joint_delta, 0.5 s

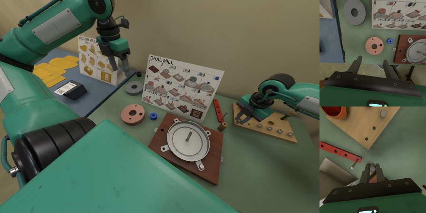R joints 98 34 -101 102 -85 82 -83, 575 -124 108, 1 0 -100, -50 -87 0, 18. L joints 151 83 -120 127 115 -110 46, 367 409 303, 0 0 -100, 0 -100 0, 65. Torso joints 562. Base. Camera 118 44 549, 54 36 -76, 56 -83 0

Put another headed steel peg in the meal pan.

R507422496603495480678482 L501498501499502499500500 T498 B500500500
